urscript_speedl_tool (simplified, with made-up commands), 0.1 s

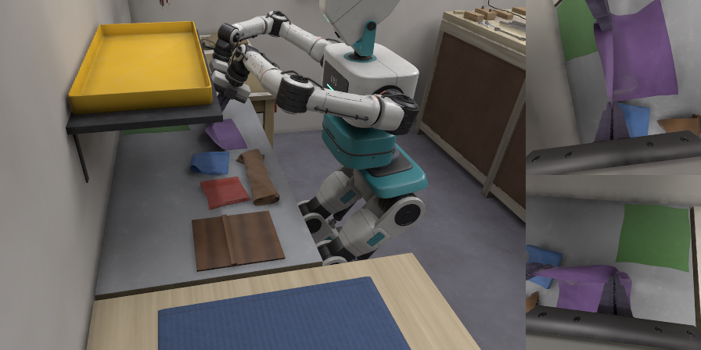R -201 646 1436, -33 93 -17, -20 10 97, 3. L -170 638 1257, -50 87 -3, 85 50 18, 2. Base. Camera 756, 1 56 83, 100 -1 0

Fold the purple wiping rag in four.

right: speedl(in_tool([-0.019, 0.005, -0.007, 0.02, -0.05, -0.03]), a=5)
right: rq_move(255)
left: speedl(in_tool([0.005, 0.029, -0.010, 0.00, 0.00, 0.00]), a=5)
left: rq_move(252)
set_base([0.000, 0.000, 0.00])
